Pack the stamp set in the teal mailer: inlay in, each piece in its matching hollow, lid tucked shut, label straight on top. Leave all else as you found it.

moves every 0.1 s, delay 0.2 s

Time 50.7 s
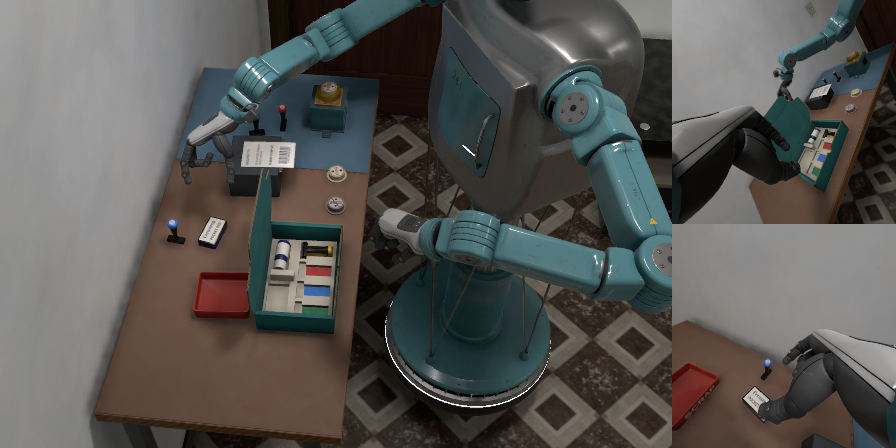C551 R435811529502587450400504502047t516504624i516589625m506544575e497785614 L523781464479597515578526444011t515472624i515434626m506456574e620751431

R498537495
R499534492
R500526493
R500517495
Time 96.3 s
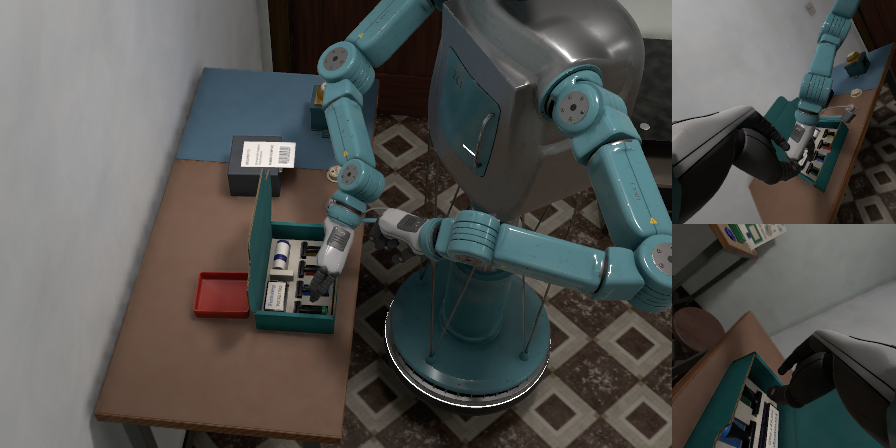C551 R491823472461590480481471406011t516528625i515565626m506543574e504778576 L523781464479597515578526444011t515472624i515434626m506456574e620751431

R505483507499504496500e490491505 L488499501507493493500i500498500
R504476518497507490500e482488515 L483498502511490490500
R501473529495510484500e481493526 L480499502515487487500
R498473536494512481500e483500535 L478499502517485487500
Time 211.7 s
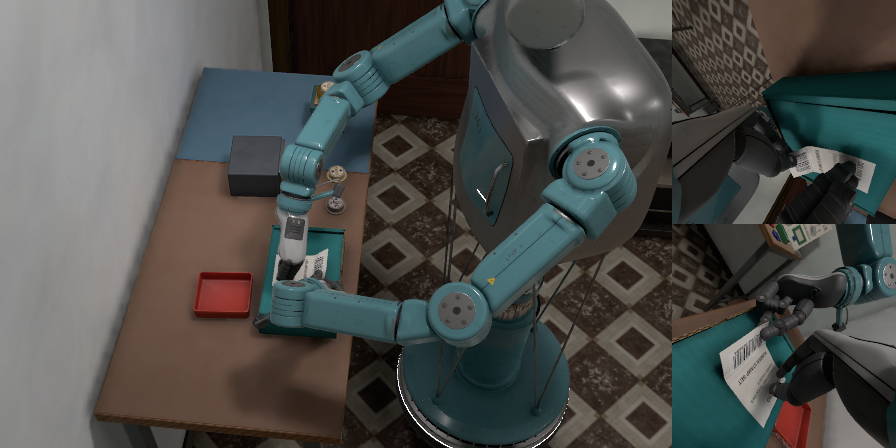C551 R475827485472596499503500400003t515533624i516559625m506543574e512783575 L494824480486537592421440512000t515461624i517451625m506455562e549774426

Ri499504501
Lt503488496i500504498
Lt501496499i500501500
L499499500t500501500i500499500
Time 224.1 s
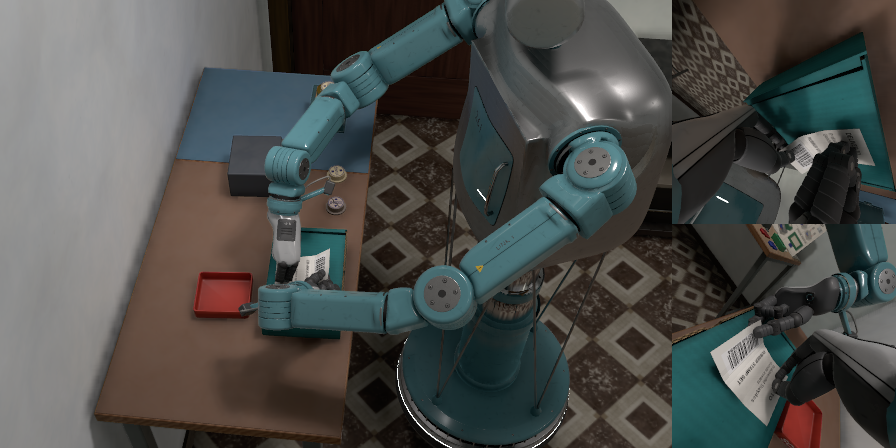C551 R475827484485599500503500400000t515540622i517552622m506543570e511780572 L493823480505525597434428523000t516454623i516442624m507455563e544773433

R501508500t501489504i498510503 Lt500499500i500501500
R500510502t501489503i498510502 Lt500501500i500499500
Rt501488503i498509502 Lt500502500i500499500
R500512504i499508502 Lt500503500i500498500
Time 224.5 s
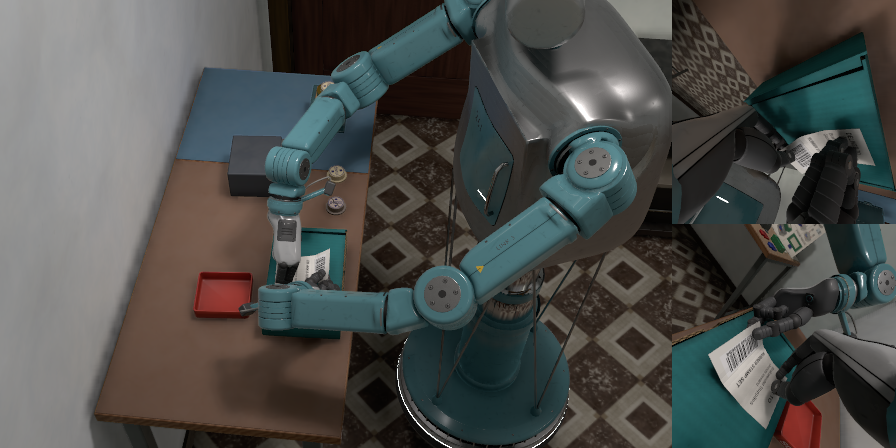C551 R476827483485599499504499400000t514536623i516558624m507543574e511780571 L494823480505525597434428522000t516454623i516442624m507455563e544773433

Rt502487503 Lt500503500i500497500
Rt502486503i499508502
Li500498500
Rt502486502
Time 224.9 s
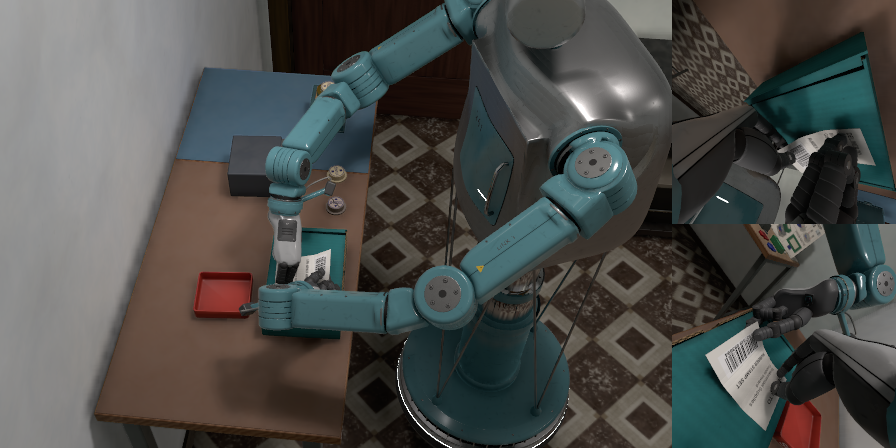C551 R476827483485599498504499400002t514535624i516561625m507544574e511780572 L494823481505525597434428522000t515457623i516439624m507455563e544773434

Rt502486502 Li499499500
Rt502486502i499506501
hold
Li500499500
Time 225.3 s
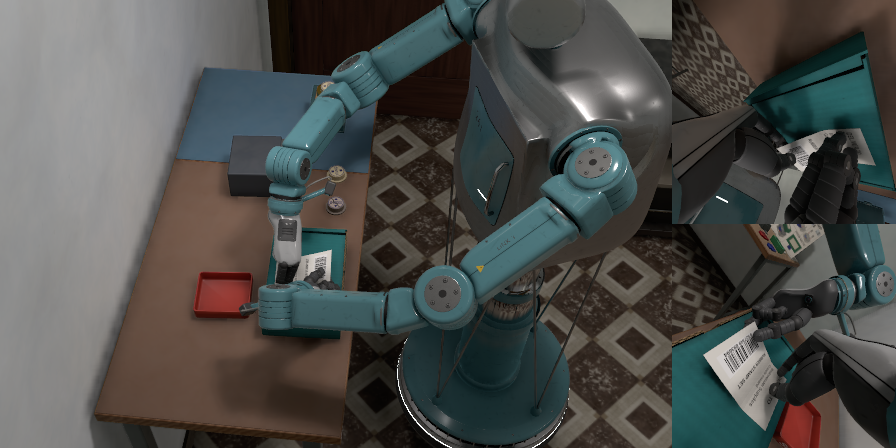C551 R476827483485599498504499400006t515532624i515562626m507544575e511780571 L494823481505525597434428522000t515458623i516438624m507455563e544773434

Rt502488502 L500501499
Rt502489502 L501500499
Ri499504501 L503500499
Rt502490502 L504500498
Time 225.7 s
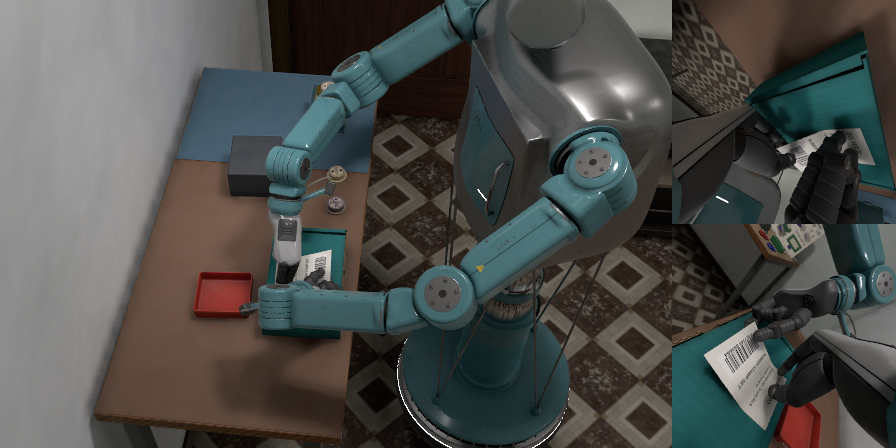C551 R476827483485599498504499400009t515530624i515564626m507544575e511780571 L494823481505525597434428522000t515458623i516438624m507455563e544773433

Rt502491502i500502500 L505500498
Rt501492501i500501499 L505500497
Rt501493501i500500499 L504500497t500506501i500499501m500500502
Rt501494501i500498500 L503500499t500508501i500500501m500501506
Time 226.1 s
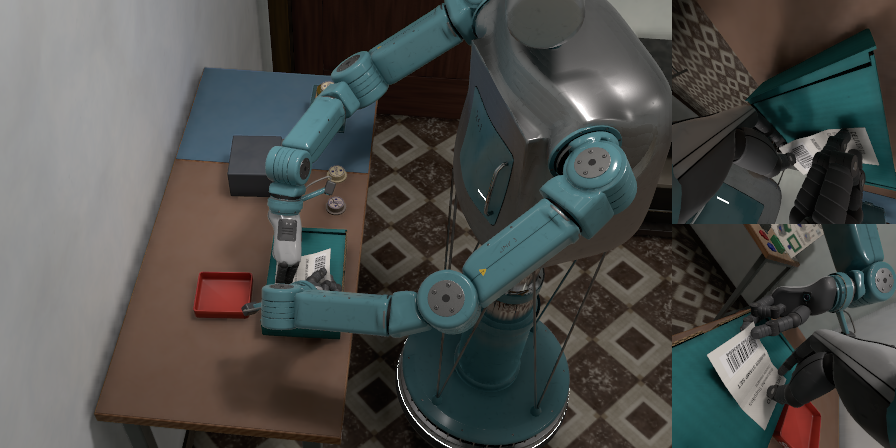C551 R476827483485599499504499400011t516528625i515566626m507544575e511780571 L496823480505526597434428523000t515458623i516438624m507455563e546774431

Rt501495501i500497500 L502500500t500508501i500501501m500501504
Rt501496501 Lt500506501m499501507
Ri500497499 Lm499499504
Rt501497501 Lm499499504
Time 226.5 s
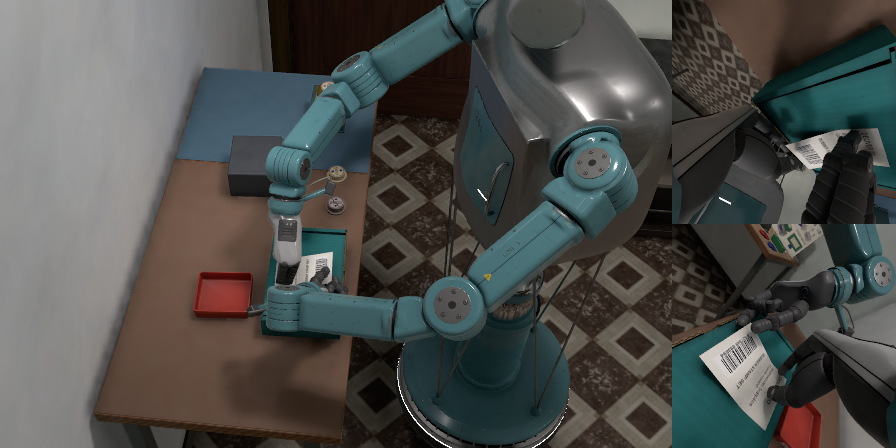C551 R476827483485599499504500400011t515528625i515564626m507544574e511780571 L497822480505525597434428522004t515466624i516437625m507456567e548774429

Rt501498501i500498500 Lm500500502
Rt501498501
Rt501498501i500500501 Lm500500501
Rt501499501i500501500 L498500499m500500501
Ri500501500
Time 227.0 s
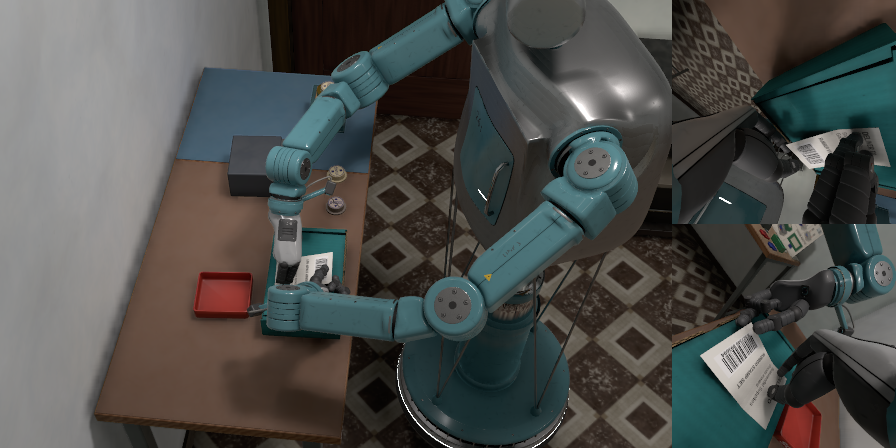C551 R476827483485599499504500400008t515529625i515562626m507544574e511780571 L497822480505525597434428522006t515468624i516438625m506456572e548774429

L498501499m500501501
Rt501500501
hold
hold
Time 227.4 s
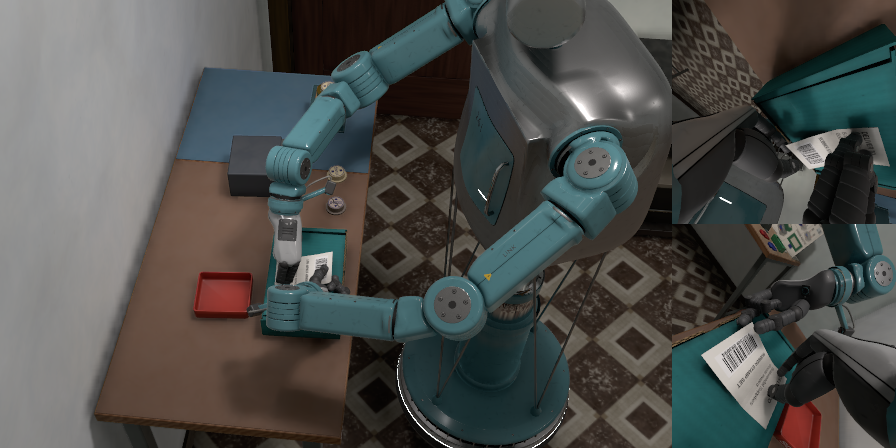C551 R476827484485599499503500400008t515530625i515562626m507544575e511780571 L497822480505525597434428522006t515468624i516438625m506456574e547774429

Rt501500500 L501500499
L503500498
Rt501500500 L505500498
Rt501501500 L505500496e505498491
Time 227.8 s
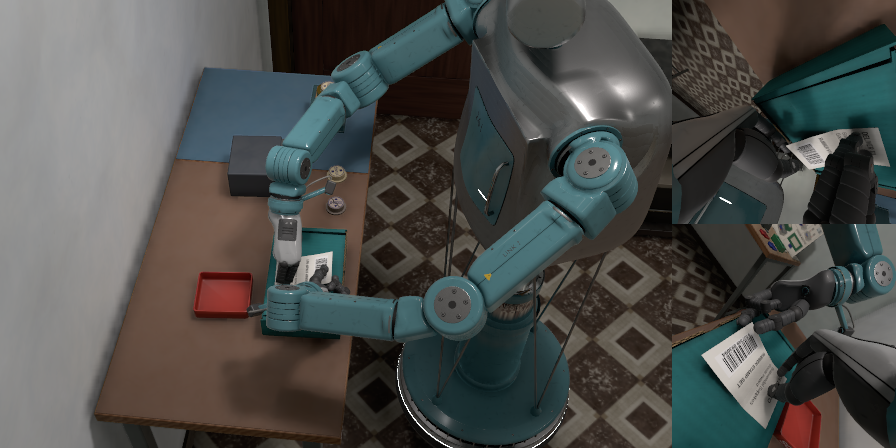C551 R476827484485599499503500400007t515530625i515562626m507544575e511780571 L498822479505526597434428523006t515468624i516438625m506457574e548774428

L505499492
L505497487
L504495482
L502493477
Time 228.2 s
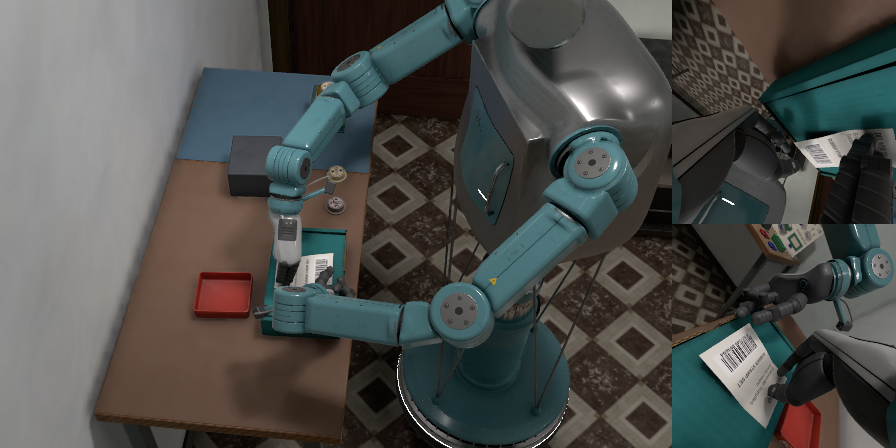C551 R476827484485599499503500400007t515530625i515562626m507544575e511780571 L500821477505526597434428523006t515468624i516438625m506457574e551773424

Rt501502499i500500499 L498487471
Rt500502499 L496482466
L495480465
Ri500500501 L495480466
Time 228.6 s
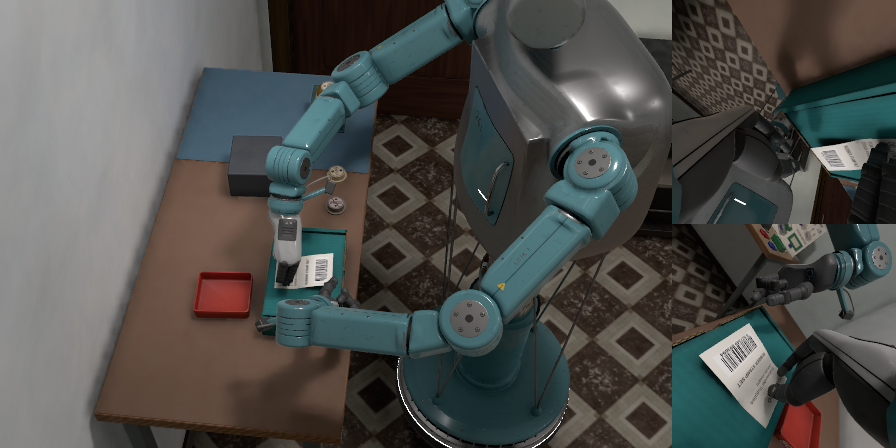C551 R476827484485599499503500400007t515531624i516562625m507544575e511780571 L501817466505525597434428522006t515468624i516438625m506457574e553770420

L495484473
L496489481
Rt500503500 L498495490
hold
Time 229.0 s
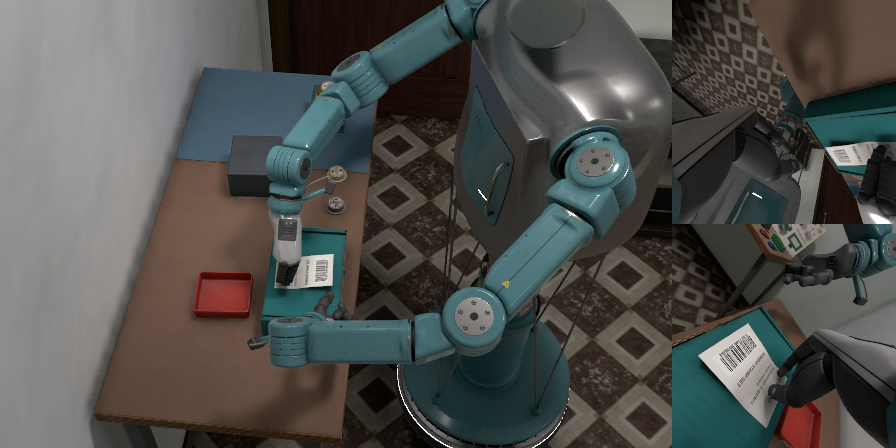C551 R476827484485599499503500400007t515530624i516561625m507544574e511780572 L500809454505525597434428522006t515468624i516438625m506457574e552765418

Rt500504500i499502500
hold
R499511502
R499505501500500500500t501504500
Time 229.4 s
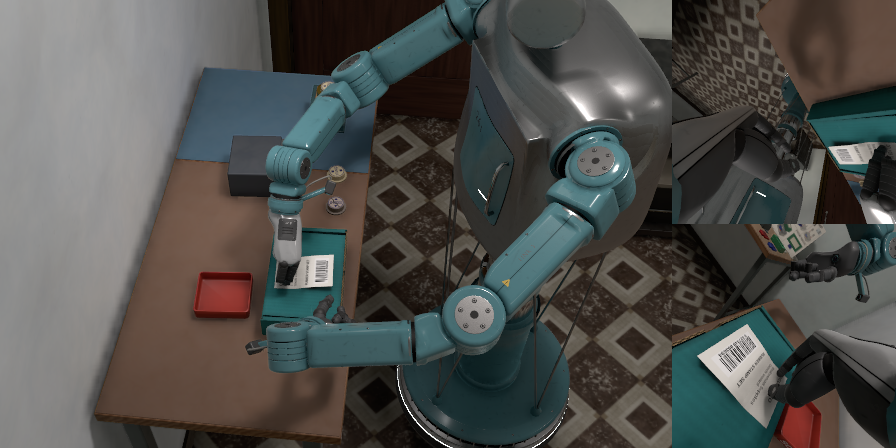C551 R476827484485599499503500400007t515531624i515561625m507544575e511780572 L500808452505525597434428522006t515468624i516438625m506457574e552765418

R501498500500500502500i500502501
R509494500500500504500
R518493500499499506500t500500499i500499500 L500500500
R522496500499500507500t499498500
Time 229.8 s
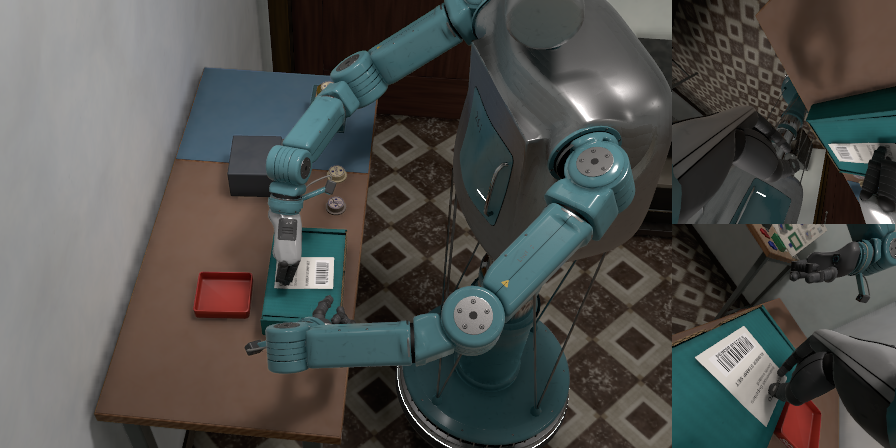C551 R476826484483599500503500400004t516534624i515563626m507544575e511781573 L500808452505525597434428522006t515468624i516438625m506457574e552765418

R522501499499500507500t499497500
R514507499500500505500
R507510500500500503500
R502510500
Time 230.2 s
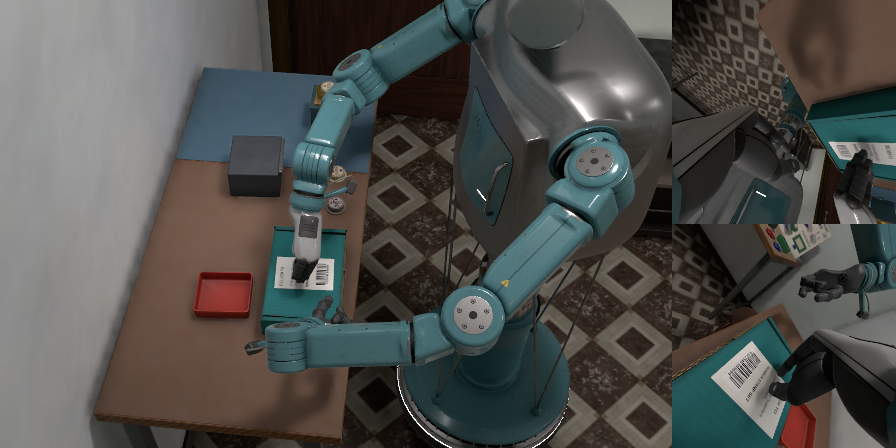C551 R485825484474596499504500400005t515532624i515562626m507544575e513784577 L500808452505525597434428522006t515468624i516438625m506457574e552765418

R500508500
R500503501
R500498502i500501500
R500496511t501500500
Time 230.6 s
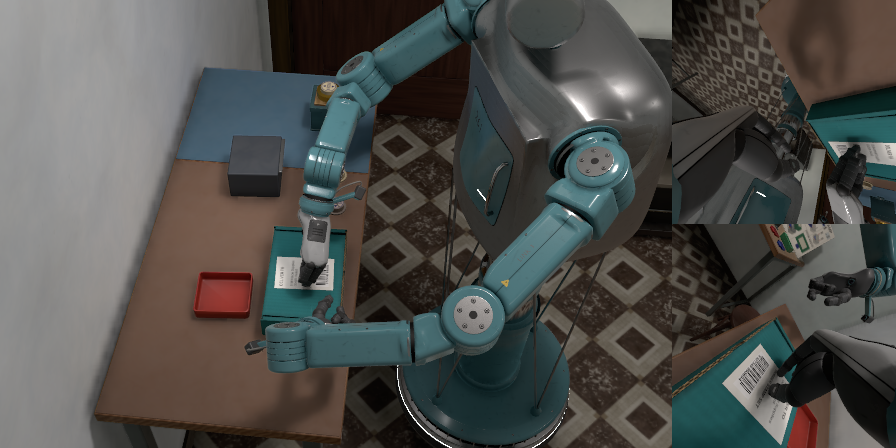C551 R485827484472596498504499400006t515531624i515561626m507544575e514785577 L500808452505525597434428523006t515468624i516438625m506457574e552765418

R500495519e497496519
R500502517e498498516
R500508508e501502508
R500510503
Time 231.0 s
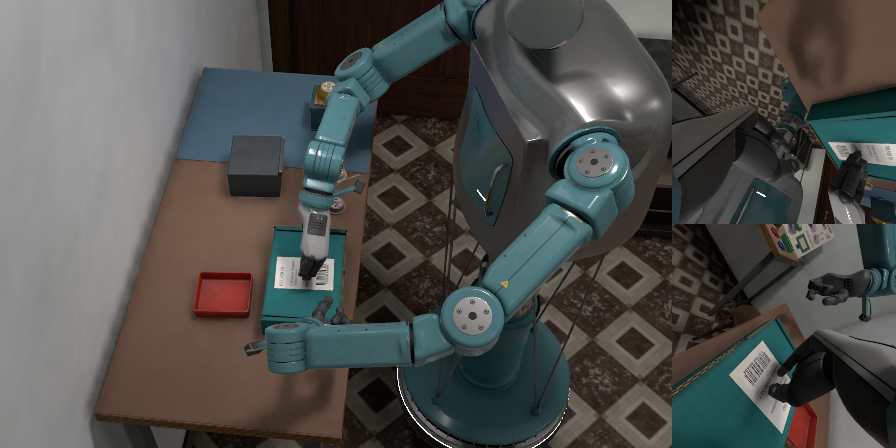C551 R485826489472596499504500400006t515531624i515562625m507544575e513784583 L500808452505525597434428522006t515468624i516438625m506457574e552765418

R500507501
R499503501
R502498500
R515496500
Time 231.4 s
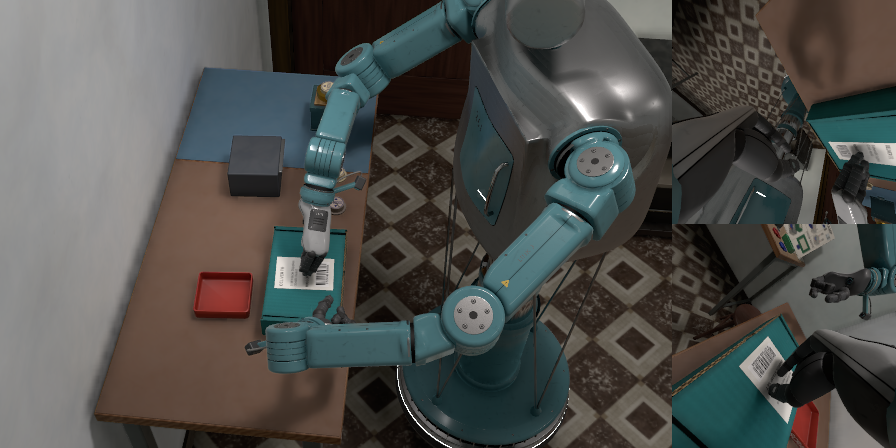C551 R486827490472596498504499400006t515532624i515562625m507544575e513785584 L500808452505525597434428522006t515468624i516438625m506457574e552765418

R527496499
R524503499
R513509499
R504509499
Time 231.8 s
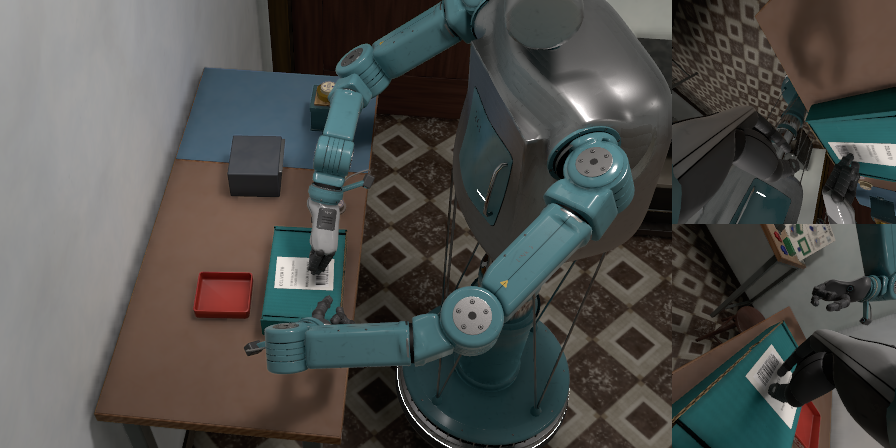C551 R493826490472596499504500400006t515532624i515562625m507544575e515787585 L500808452505525597434428522006t515468624i516438625m506457574e552765418

R502507500
R501503501
R501498499
R500496490
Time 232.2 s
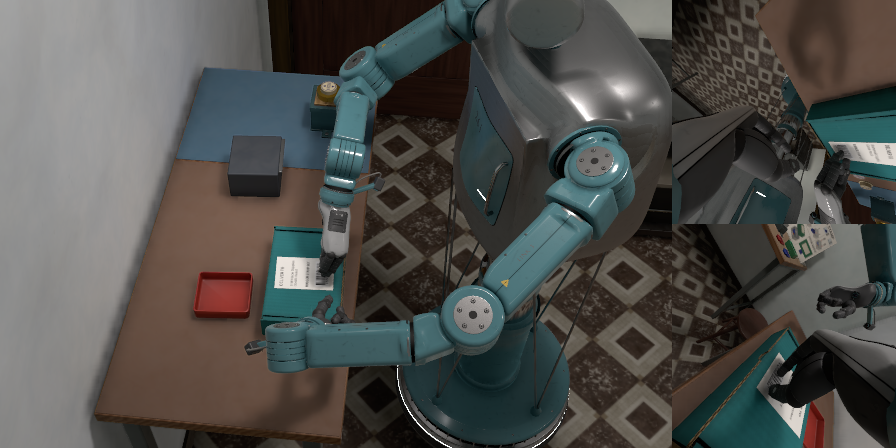C551 R495827490472596498504499400007t514531624i515562625m507544575e515788585 L500808452505525597434428523006t515468624i516438625m506457574e552765418

R499495481
R499502484
R499508491
R500508497
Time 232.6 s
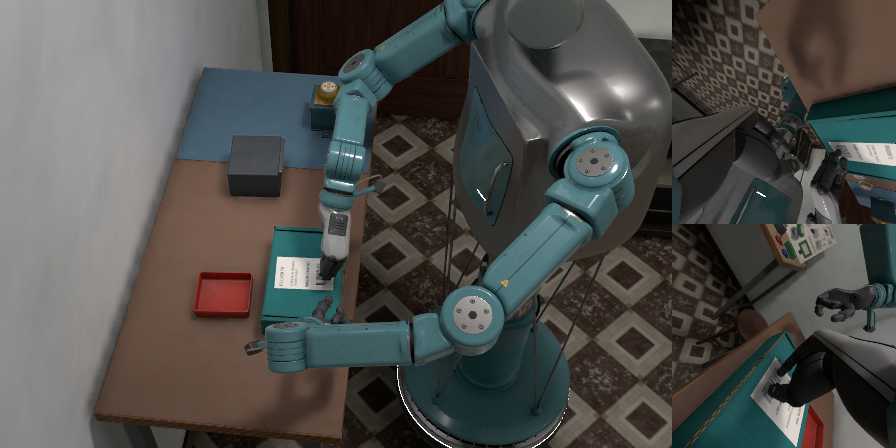C551 R495826485472596499504500400006t515531624i515562625m507544575e515787580 L500808452505525597434428522006t515468624i516438625m506457574e552765418

R500507500t500501500
R499503500
R499498499
R499496490t501502500
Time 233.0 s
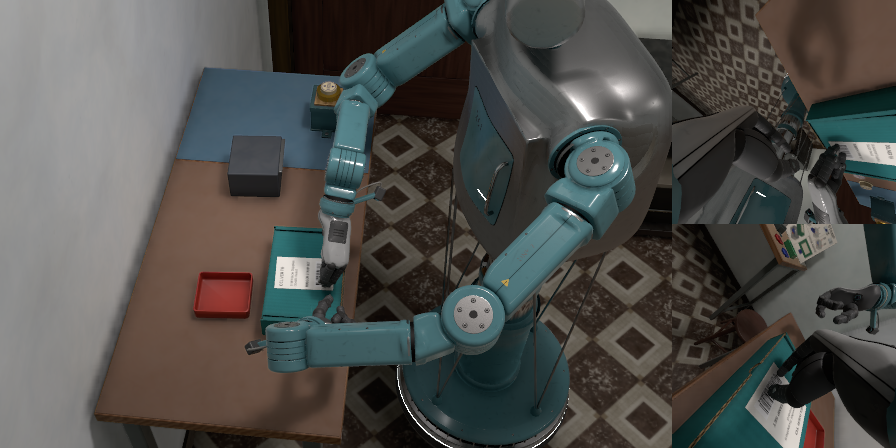C551 R495827483472596499504500400007t515530624i515562625m507544575e515788579 L500808452505525597434428523006t515468624i516438625m506457574e552765418

R499495482
R500502484
R500508491t500499500
R500509497t500499500
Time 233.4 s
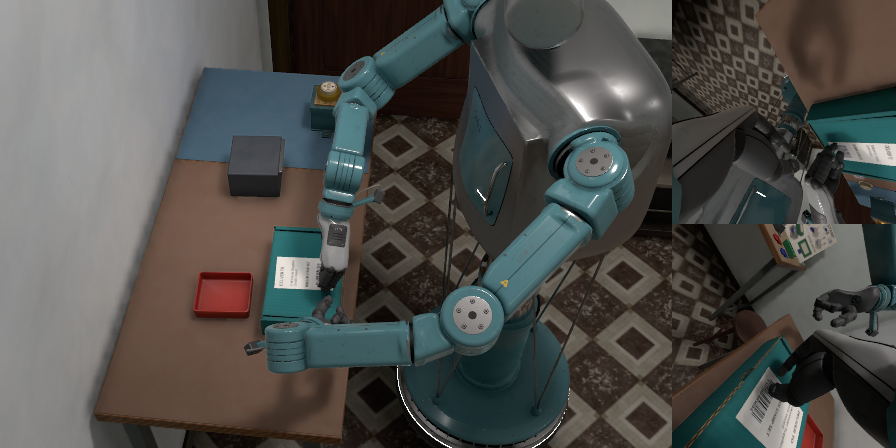C551 R495826479472596499504500400005t515532624i515562625m507544575e515787573 L500808452505525597434428522006t515468624i516438625m506457574e552765418

R500507500
R499503501
R496498501t501501500
R483495501
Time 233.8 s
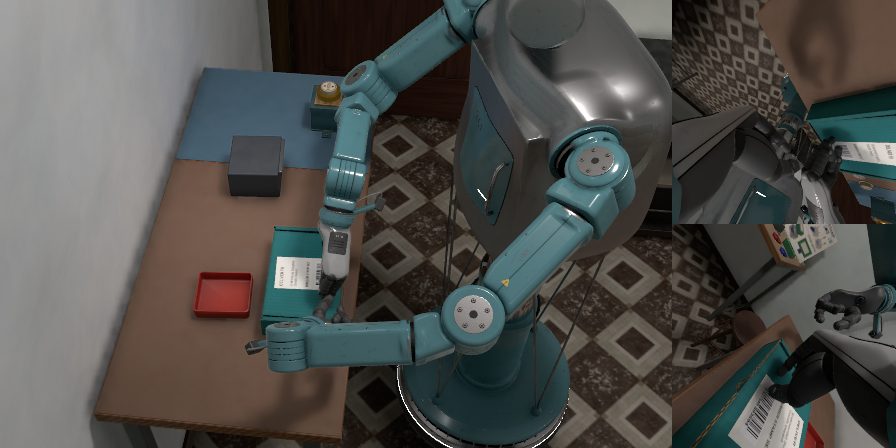C551 R495828477472596499504500400007t514531624i515562625m507544575e516787572 L500808452505525597434428523006t515468624i516438625m506457574e552765418

R472494502
R476501501
R488508500
R496508500
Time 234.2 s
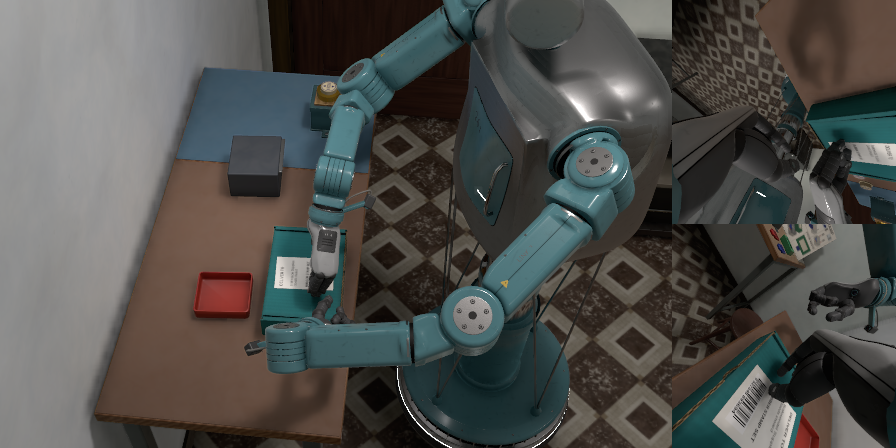C551 R487826477472596499504500400006t515532624i515562625m507544575e514784571 L500808452505525597434428522006t515468624i516438625m506457574e552765418

R499507501
R499503501
R496498502
R483495502t501499501
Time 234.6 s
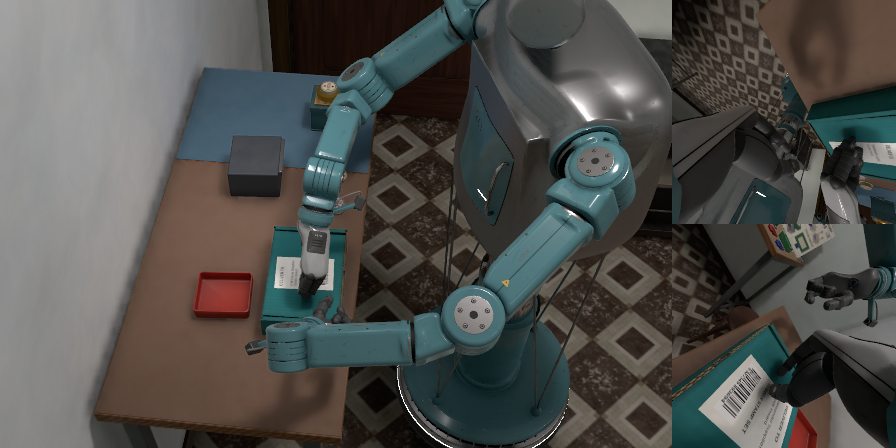C551 R485827477472596498504499400006t514532624i515562625m507544575e514784571 L500808452505525597434428523006t515468624i516438625m506457574e552765418

R472494501
R477501500
R488508500
R496509500
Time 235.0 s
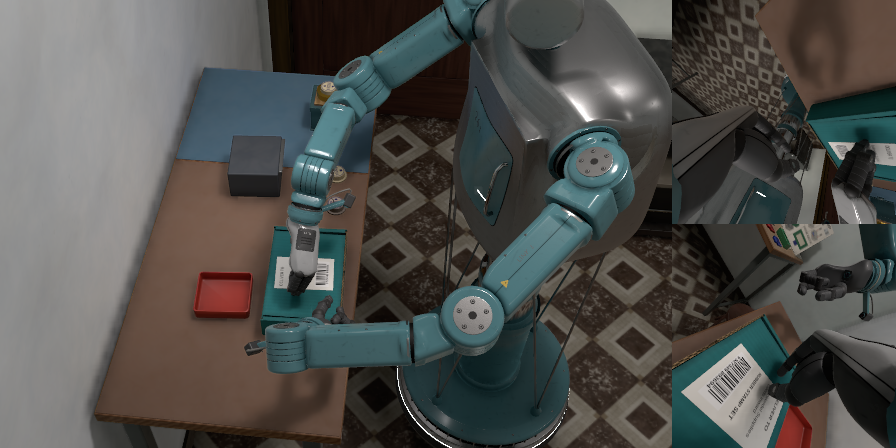C551 R477826478472596499504500400006t515531625i515562625m507544575e512781569 L500808452505525597434428522006t515468624i516438625m506457574e552765418

R499508501
R499509501t500501499
hold
hold
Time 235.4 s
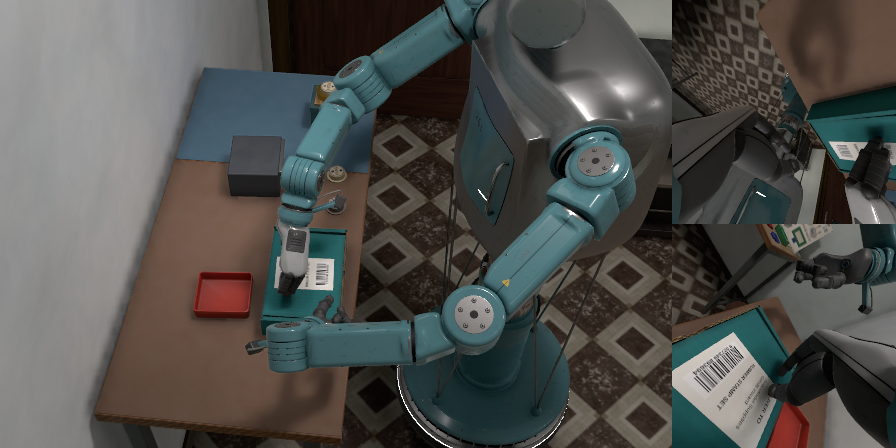C551 R476827477472596499504500400007t515530624i515562625m507544575e512781568 L500808452505525597434428523006t515468624i516438625m506457574e552765418

Rt500502500
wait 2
R498499502t501495500i500507500 Lt500506500i499494500
R499490502t501488500i500512500 Lt500511500i499489500
R500478504t501484500i500514500 Lt500514500i500486500
R503472509t500490500i500509500 Lt500510500
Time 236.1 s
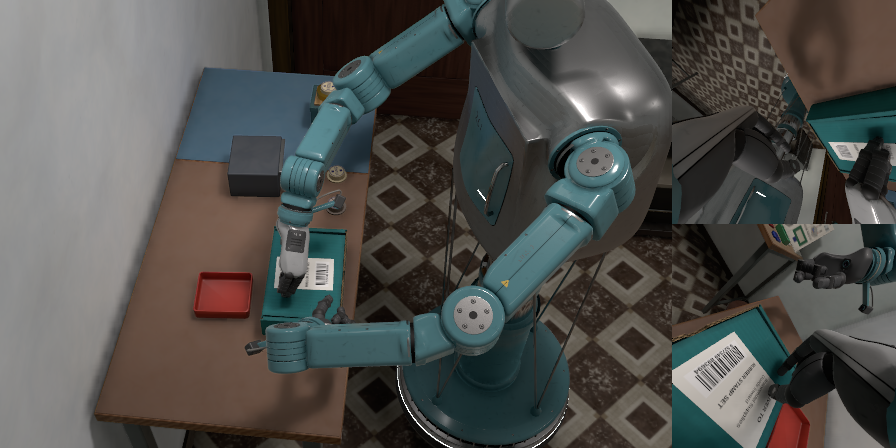C551 R475825478472596499504500400015t515526624i516568625m507544575e512780569 L500808452505525597434428522014t515473624i515433625m506457574e552765418

R505474522t500496500 Li500495500
R507479535
R508481543
R509482545e498495544
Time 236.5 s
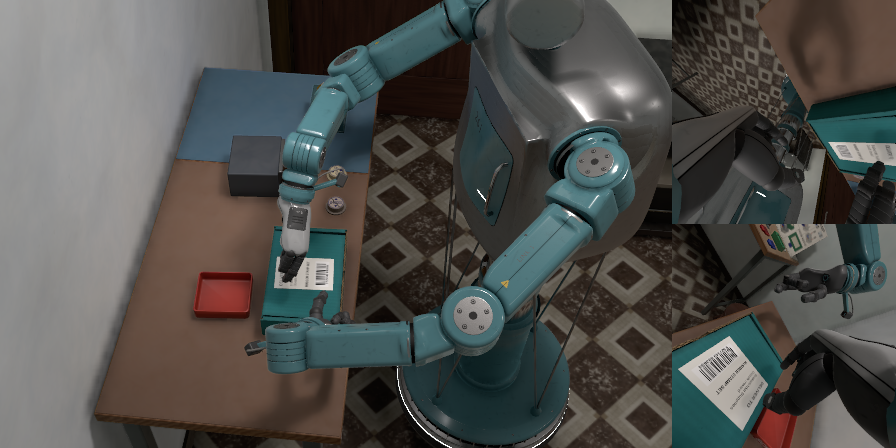C551 R477814486472596499504500400029t515516624i515577625m507544575e509778579 L500808452505525597434428522028t515483624i515423625m506457574e552765418

R510483545
R509483545
R509484544
R509485541
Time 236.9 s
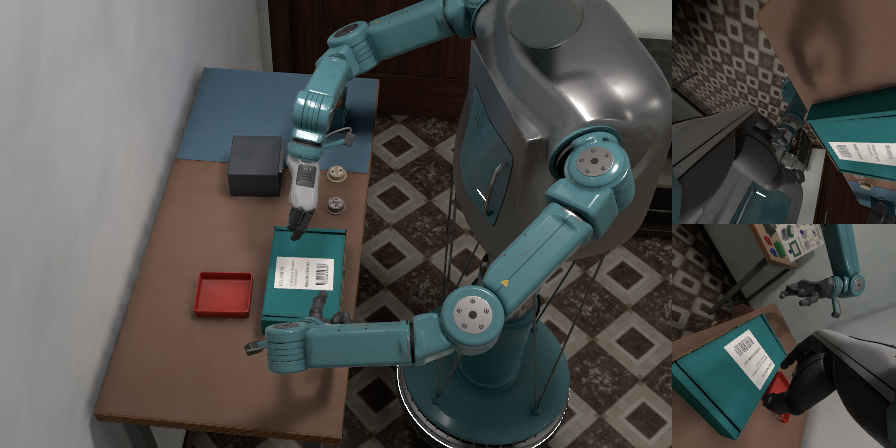C551 R481807506472596498504499400029t515516624i515577625m507544575e509777598 L500808452505525597434428522028t515483624i515423625m506457574e552765418

R507489532
R504492522
R502496511
hold
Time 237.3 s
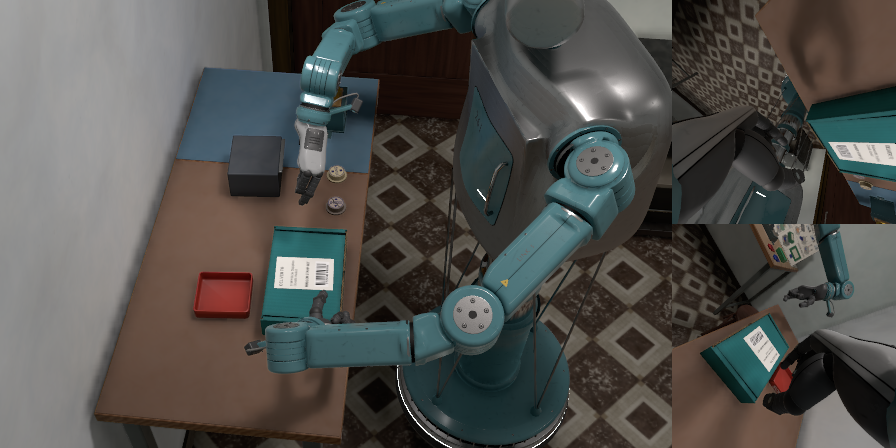C551 R484802520472596498504499400029t515516624i515577625m507544575e512774611 L500808452505525597434428522028t515483624i515423625m506457574e552765418

R500500500
R500500500
hold
hold
hold
L501500500
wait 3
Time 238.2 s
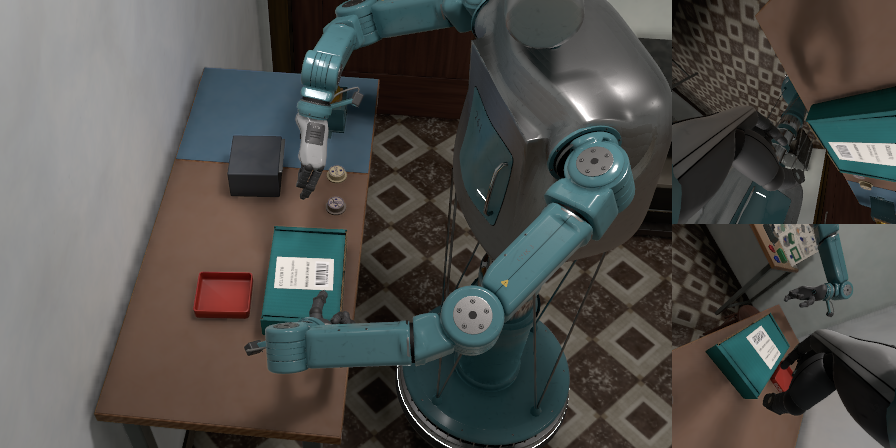C551 R484801521472596499504500400029t515516624i515577625m507544575e512774612 L500808452505525597434428522028t515483624i515423625m506457574e552765418

hold
hold
hold
hold
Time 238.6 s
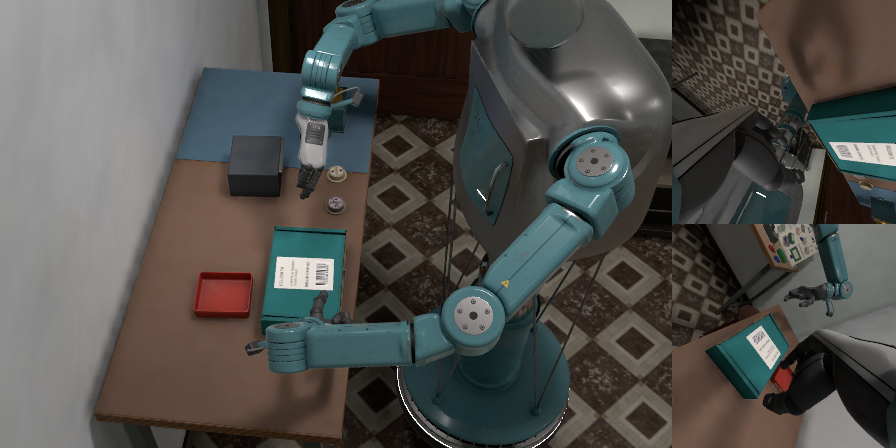C551 R484801521472596499504500400029t515516624i515577625m507544575e512774612 L500808452505525597434428522028t515483624i515423625m506457574e552765418

hold
hold
hold
hold
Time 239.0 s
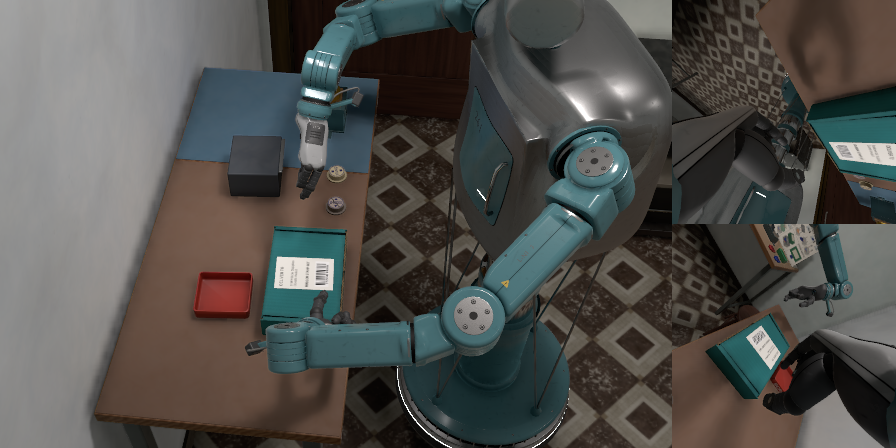C551 R484801521472596499504500400029t515516624i515577625m507544575e512774612 L500808452505525597434428522028t515483624i515423625m506457574e552765418

done
